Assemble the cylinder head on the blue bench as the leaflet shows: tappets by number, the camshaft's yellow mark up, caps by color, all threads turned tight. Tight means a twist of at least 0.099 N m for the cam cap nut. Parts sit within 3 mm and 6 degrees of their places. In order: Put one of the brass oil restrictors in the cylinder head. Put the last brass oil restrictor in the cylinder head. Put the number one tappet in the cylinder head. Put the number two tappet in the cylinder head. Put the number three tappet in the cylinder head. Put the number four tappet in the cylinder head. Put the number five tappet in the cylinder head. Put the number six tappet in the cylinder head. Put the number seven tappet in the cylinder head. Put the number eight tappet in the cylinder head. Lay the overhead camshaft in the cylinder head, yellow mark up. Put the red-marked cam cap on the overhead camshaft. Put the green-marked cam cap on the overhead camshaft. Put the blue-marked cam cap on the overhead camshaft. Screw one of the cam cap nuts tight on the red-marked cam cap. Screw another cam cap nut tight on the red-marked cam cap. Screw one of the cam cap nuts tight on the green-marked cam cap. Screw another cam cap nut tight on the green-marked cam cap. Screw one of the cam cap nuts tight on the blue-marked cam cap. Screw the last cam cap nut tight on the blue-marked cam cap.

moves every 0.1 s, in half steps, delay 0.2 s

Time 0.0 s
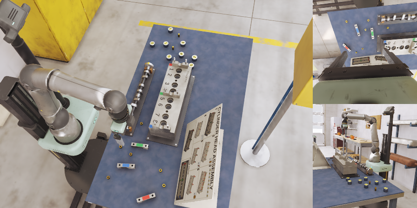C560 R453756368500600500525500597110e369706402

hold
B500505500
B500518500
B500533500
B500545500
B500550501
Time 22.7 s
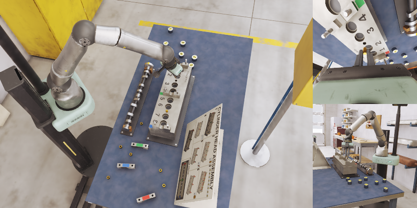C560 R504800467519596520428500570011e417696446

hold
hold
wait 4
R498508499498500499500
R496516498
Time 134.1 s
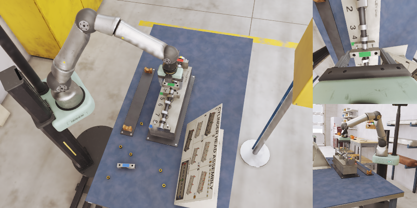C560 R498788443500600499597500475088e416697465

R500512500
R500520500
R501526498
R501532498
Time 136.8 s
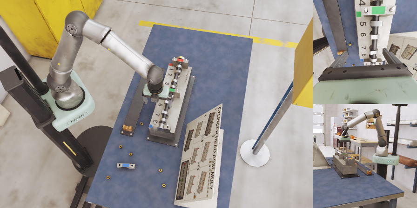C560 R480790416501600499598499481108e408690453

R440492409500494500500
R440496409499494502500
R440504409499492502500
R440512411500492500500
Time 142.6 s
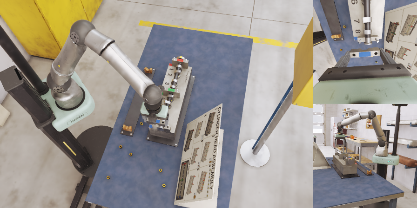C560 R483783393500600499597500477088e415694446

R505516504
R499512502
hold
hold
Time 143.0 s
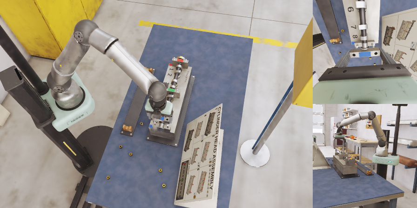C560 R485786395500600499597500476088e417696447

hold
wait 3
R503510499
R503520499
R502520501
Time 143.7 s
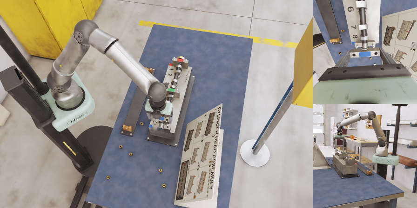C560 R485786395500600499597499476088e418696447

R500514500
R500512500
R500512500
R500518500
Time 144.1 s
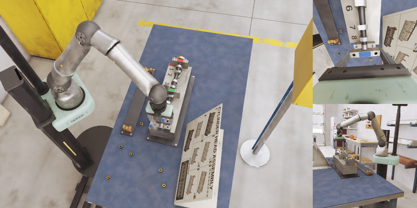C560 R485790395500600499597500476088e419697447

R500528500
R500532500
R500532500
R500526500
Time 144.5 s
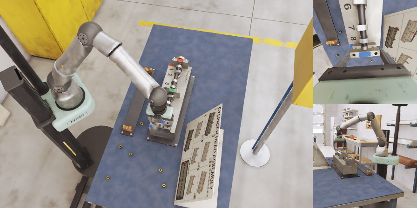C560 R485796395500600499597500476088e421699447

R500518500
hold
hold
R500502500500500500511
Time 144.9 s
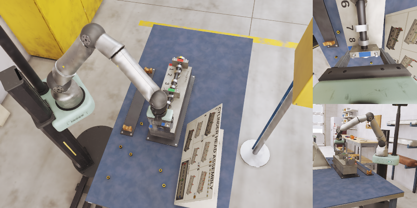C560 R485800395500600499597500476088e423700447

hold
hold
hold
hold
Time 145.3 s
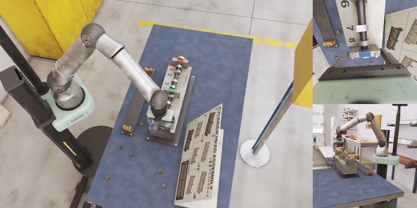C560 R485800395500600499597500476099e423700447

hold
R500472500500488500500
R496444498500472500500
R478440494500444500500
R462452491499416502500
R450470489499404502500
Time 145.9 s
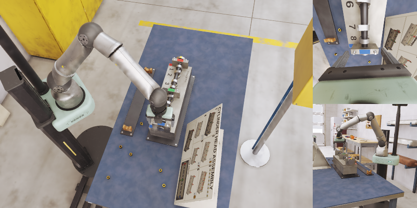C560 R484792395500600499600500492099e417696445

R443490488500402500500
R436506485502400501500
R428516483501398503460
R418526481499398502460
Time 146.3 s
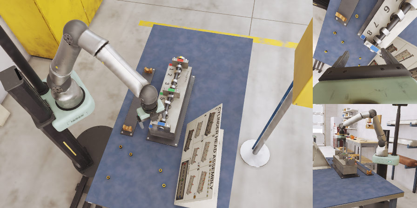C560 R473787392501600499579500561099e405688439

R412532480500398500460
R414536481500398500465
R422540482499398502500
R430544484499398502500
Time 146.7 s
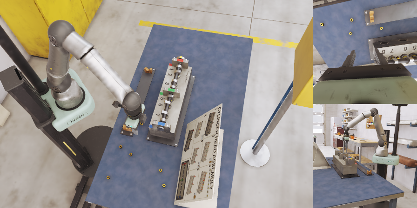C560 R454793388501600500513500599043e394684434

R436550485499402502500
R442560487500422500500
R450568489500446500500
R460578490499472502500
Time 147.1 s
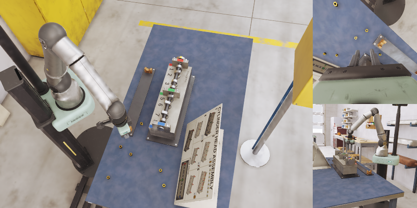C560 R439804384500600499442501582031e391683429

R470584492
R482574496
R490558497500500500500
R496540498
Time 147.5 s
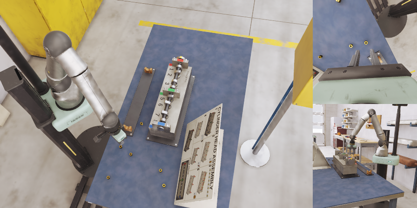C560 R431822383500600499428500570031e399689421

R498526499
R500512500
hold
hold
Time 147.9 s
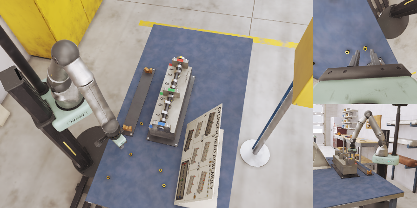C560 R430830382500600499428500569031e403692417

hold
hold
R501522503
R501542503500502500500
R500540500
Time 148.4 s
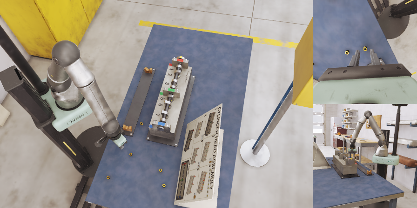C560 R430830382500600499428500570031e404693416

R500524500
R499512502
R500504500
hold
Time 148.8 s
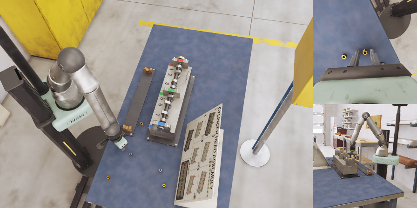C560 R430837383500600499429500570031e408696412

R500500500500500500469
hold
hold
hold
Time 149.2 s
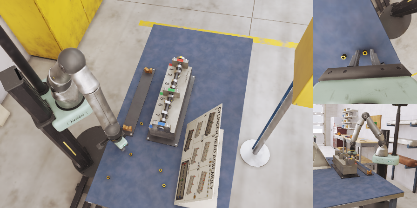C560 R430838383500600500429500570012e408696412

hold
hold
R503480504500496500500
R509460513500490500500
R525452541500470500500
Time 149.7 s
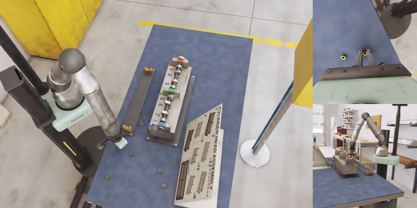C560 R431836383500600499428500569012e407695413

R541452566500452500500
R552456581500446500500
R555460584500446500500
R557460585502448501500
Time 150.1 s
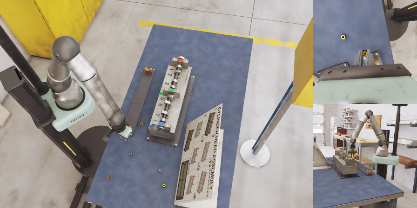C560 R439826396500600499410501544012e402689424

R556460587502448501500
R556460587500448500500
R557460585500448500500
R557460585500448500500
